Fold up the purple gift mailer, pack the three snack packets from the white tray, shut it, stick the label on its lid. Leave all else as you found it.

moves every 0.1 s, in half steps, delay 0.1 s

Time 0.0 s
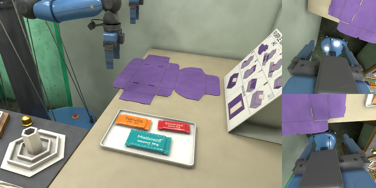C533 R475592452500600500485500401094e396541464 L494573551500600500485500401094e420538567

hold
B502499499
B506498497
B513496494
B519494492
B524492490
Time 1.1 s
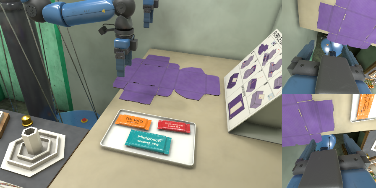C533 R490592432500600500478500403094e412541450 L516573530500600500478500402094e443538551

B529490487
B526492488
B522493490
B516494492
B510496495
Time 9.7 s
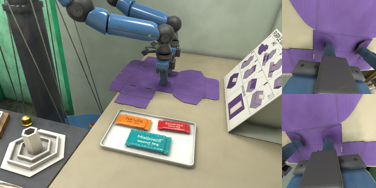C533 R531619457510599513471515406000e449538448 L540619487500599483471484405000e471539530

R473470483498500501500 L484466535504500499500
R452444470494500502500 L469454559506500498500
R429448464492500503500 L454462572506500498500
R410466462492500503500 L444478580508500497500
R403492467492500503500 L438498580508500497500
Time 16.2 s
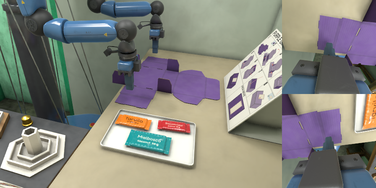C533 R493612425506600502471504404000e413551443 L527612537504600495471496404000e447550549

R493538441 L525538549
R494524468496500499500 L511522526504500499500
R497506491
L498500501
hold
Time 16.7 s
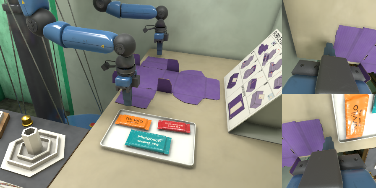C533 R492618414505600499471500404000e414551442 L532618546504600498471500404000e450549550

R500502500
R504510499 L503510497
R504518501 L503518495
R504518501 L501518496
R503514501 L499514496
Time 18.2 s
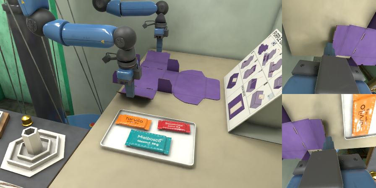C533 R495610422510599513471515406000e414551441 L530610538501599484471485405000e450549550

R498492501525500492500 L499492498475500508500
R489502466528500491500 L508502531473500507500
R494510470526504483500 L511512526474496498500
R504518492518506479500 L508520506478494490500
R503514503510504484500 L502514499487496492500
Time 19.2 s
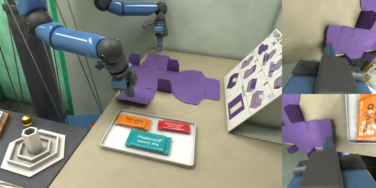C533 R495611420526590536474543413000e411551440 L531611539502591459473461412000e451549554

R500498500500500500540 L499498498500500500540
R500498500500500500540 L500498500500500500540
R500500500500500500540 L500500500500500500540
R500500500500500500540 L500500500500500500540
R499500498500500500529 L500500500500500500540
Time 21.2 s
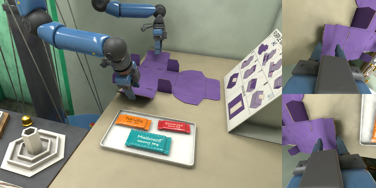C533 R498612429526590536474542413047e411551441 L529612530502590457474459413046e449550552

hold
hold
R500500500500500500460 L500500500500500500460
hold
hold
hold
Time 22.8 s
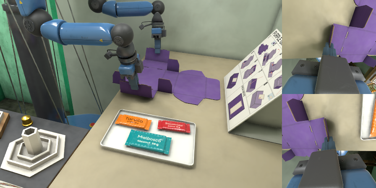C533 R499609432520597516471521406003e410551444 L528609527507597476472479406003e444551549

R507472521468500511500 L493472479532500489500
R509462527473500509500 L493462473529500492500
R511456532481500506500 L491456467522500495500
R513456538489498504500 L489454461513500496500
R513460546492498503500 L486460456508502497500
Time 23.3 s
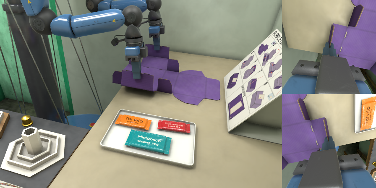C533 R501599439510598485471489405002e416551447 L525599519516598507471511405003e442551545

R514466550494500502500 L486468450504502499500
R518476553 L484476446502500499500
R519482557500500500500 L484482444502500499500
R513490544500500500500 L487490456
R506496519 L493496479
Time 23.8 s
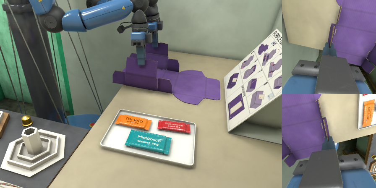C533 R505592453509598481471484406002e423549451 L521592505518598511471516406004e444550540

R501498504 L498498494
hold
hold
hold
R499502496504500499540 L503500508496500501540
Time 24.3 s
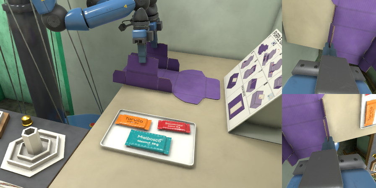C533 R506592454509598481471484406002e423549451 L521592504518598511471516406004e445550540

R497502491508500497540 L504502518492498503540
R496502487509500497540 L505504522491498503540
R496504489509500497540 L504504520491500503540
R498508486509500497540 L504506520491500503540
R495510485511500496540 L506508517489500504540
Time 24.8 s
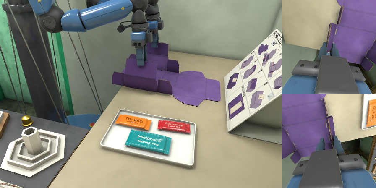C533 R505593452511599488471491405039e421550450 L522593508516599504471508405026e444550542

R494510483511500496540 L506510517489500504540
R494504483509500497533 L504506518491500503540
R496480487506500498500 L502480514494500502533
R494458494 L501458502498504501500
R475468506497500492500 L490468470503524501500
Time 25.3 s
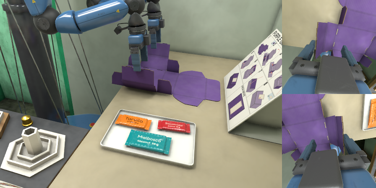C533 R504591448514599496471500404094e418550447 L523591512513599496471500404094e443551544

R456492519495500485500 L480490439506546504500
R445502525494500483500 L474502428506554506500
R443502525494500481500 L474510428506556506500
R445506525496500480500 L477530438506556506500
R449512525496500480500 L482546447504554507500
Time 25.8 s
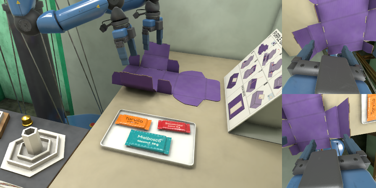C533 R491589453528595491471500404094e400552447 L518590496507600497432502427094e447549539

R456524527494500481500 L486558452504554507500
R463534527494500481500 L488564458504554505500
R468540525496500480500 L489572468503542503500
R471542522496498482500 L493572479503528503500
R482528515 L497544491
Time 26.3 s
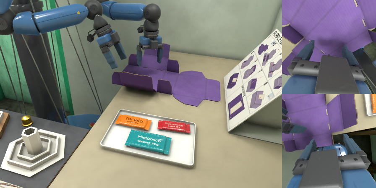C533 R480597460545588486471500404094e381550440 L514609485500600500406500465094e450548534

R493508504499500498500
L500500500
hold
R500502500500500500460 L500502500
R500510494500500500460 L498514494500502500500
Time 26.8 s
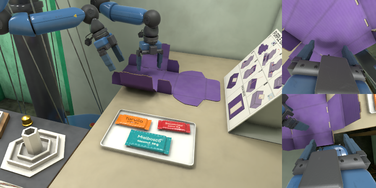C533 R479599462548587485471500404094e378549437 L514612484500600500405500468094e451547533

R498516488500500500460 L498528488
R496520487500500500460 L498532486
R496522489500500500460 L498532488
R498530494500500500470 L497526492
R499536498 L499520498
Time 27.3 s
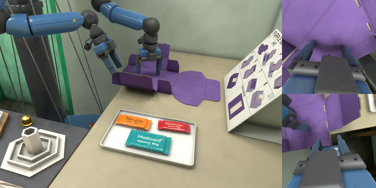C533 R478605459548587485471500404050e376549437 L513620481500600500405500469094e453546531

R500538500 L500516500
R500536500 L501516502
R500522500 L499518503
R502508499
hold
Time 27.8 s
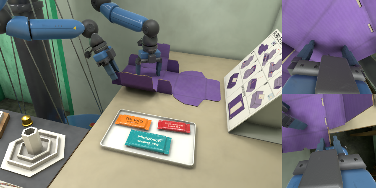C533 R478613459548587485471500404030e377549438 L513622481500600500405500469094e454546530

hold
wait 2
R504500499
R506500498
hold
hold
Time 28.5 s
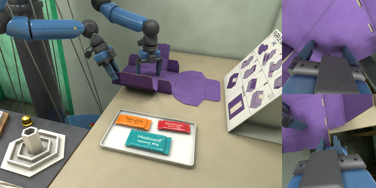C533 R478613459548587485471500404030e377549438 L513622481500600500405500469094e454546530

hold
R504500499500500500477
hold
hold
hold
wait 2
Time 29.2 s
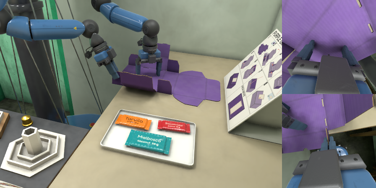C533 R478613459548587485471500404007e377549438 L513622481500600500405500469094e454546530

R508496497501500504500
R519488494504500513497
R529482492506500517505
R535484491506500519500
R535486491506500519500
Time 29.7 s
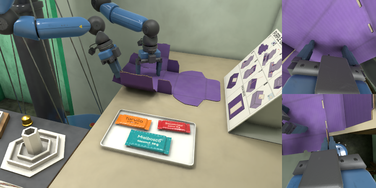C533 R483611457537592489471500404007e384551443 L514622480500600500405500469094e454546530

R537488490506500517500
R541492489504500518500
R541498489504500518500
R539506489506502517500
R537514490506502519500
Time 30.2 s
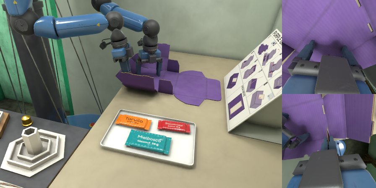C533 R492609454520598494471500404007e401552447 L514622480500600499405500468094e454546530

R534522489504500520500
R530528490504500520500
R527534491504500520500
R522538491505500522500
R513534494503500516500
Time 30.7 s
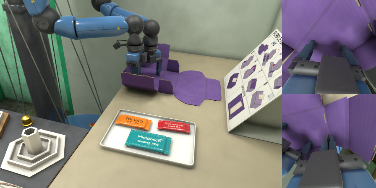C533 R501613452502600500471500404007e421550448 L514622480500600499405500468094e454546530

R503524497503500508500
hold
hold
hold
R492512501499500503519
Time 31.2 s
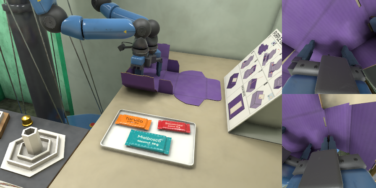C533 R502614451499600501471501404007e423549448 L514622480500600499405500468094e454546530

hold
R494512502
R494510502
hold
R504498499499500498500
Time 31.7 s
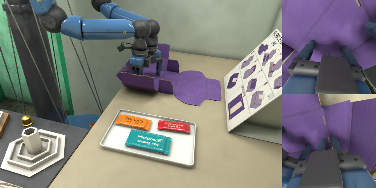C533 R501615452498600501471500404026e423549448 L514622480500600500405500468094e454546530

R527480491499500496500
R553466482499500496500
R570474477499500496500
R578494474498500494500
R581508477498500494500
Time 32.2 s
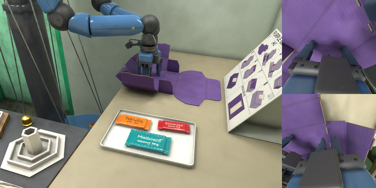C533 R513610448502600500471500404026e431547447 L514622480500600499405500468094e454546530

R578514481498500494500
R577518479498500494500
R573518480498500494500
R546512487
hold
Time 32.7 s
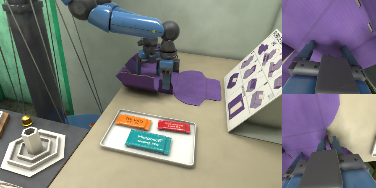C533 R534614442506600498471500404026e453535445 L514622480500600500405500468094e454546530

hold
hold
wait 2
R503502501
hold
hold
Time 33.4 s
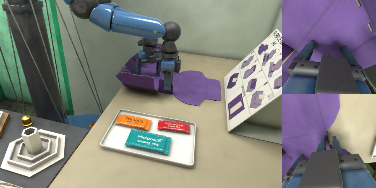C533 R533614442507600498471500404026e453535445 L514622480500600500405500468094e454546530

R502502499
hold
hold
R502502499500500500480
hold
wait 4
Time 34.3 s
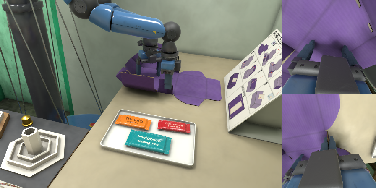C533 R533614442507600498472500404007e453535445 L514622480500600500405500468094e454546530

R496496501499500496500
R485488505497498491500
R473484509496496489500
R470484510496498487500
R468488511496500487500
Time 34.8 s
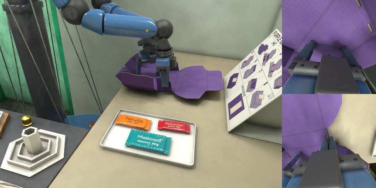C533 R530612443515599496473500404008e444541446 L514622480500600500405500469094e453546530

R468490511496500489500
R466494511498498488500
R466498511498498486500 L499518504
R466504511496498487500
R466510511496498489500
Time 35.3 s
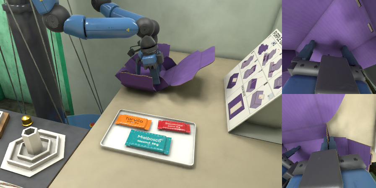C533 R520611445531595492473500404008e423549448 L513622480500600500405500470094e453546530

R466516511496498489500
R468522511496500489500
R472528509496500489500
R475534508496500489500
R482532504497498492500
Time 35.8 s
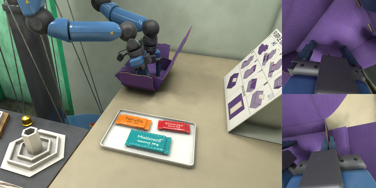C533 R512614448543589488473500404007e408552448 L513622480500600500405500470094e454546530

hold
R502514499500500500500
hold
hold
hold
L499504504500498500471
